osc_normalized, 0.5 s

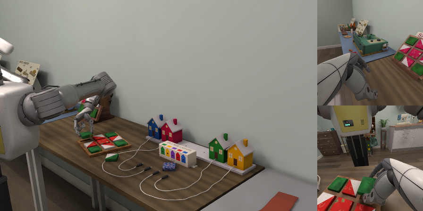R 520 -37 65, -35 -52 -78, -80 59 -3, 33, tips 13 17 134, 17 84 135, 7 48 68, -11 47 60. L 535 285 140, 51 -35 -79, -53 -85 3, 38, tips 13 -14 134, 16 -88 135, 7 -47 80, -11 -43 71. Base. Camera -885 -1223 745, 85 44 -29, 45 -89 -5

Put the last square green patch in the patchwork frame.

[-0.002, 0.004, -0.079, 0.000, 0.000, 0.000, 0.66, 0.000, 0.000, 0.000, 0.000, 0.000, 0.000, 0.000, 0.000, 0.000, 0.000, 0.000, 0.000, 0.000, 0.000, 0.000, 0.000, 0.000, 0.000, 0.27, 0.000, 0.000, 0.000, 0.000, 0.000, 0.000, 0.000, 0.000, 0.000, 0.000, 0.000, 0.000, 0.000, 0.000, 0.000]
